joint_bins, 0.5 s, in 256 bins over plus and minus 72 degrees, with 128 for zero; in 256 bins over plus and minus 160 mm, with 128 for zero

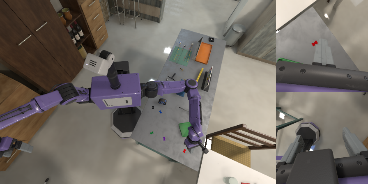R joints 159 -13 -64 81 79 -121 -19, 412 -458 458, 20 8 -98, 9 -99 -7, 94. L joints 103 96 84 114 55 84 8, 493 471 165, 47 5 -88, 20 -98 5, 0. Torso joints 746. Base. Camera 487 115 1119, -45 4 -89, 10 100 -1

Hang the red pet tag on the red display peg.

128 128 128 128 128 128 128 255 125 119 126 117 130 137 97 71 128 128 128 128
